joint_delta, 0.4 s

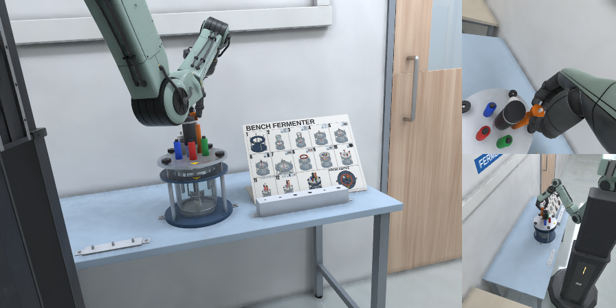R joints -56 17 108 34 -105 -49, 260 474 340, 1 0 -100, -50 86 0, 22, tips 20 36 148, 31 76 150, 8 77 149, -13 51 68. Torso joints 823. Base. Camera 195 -532 439, 17 96 -24, 98 -19 -8

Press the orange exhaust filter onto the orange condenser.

R498493492494512491486t505532488i497484494m500485494r500499501
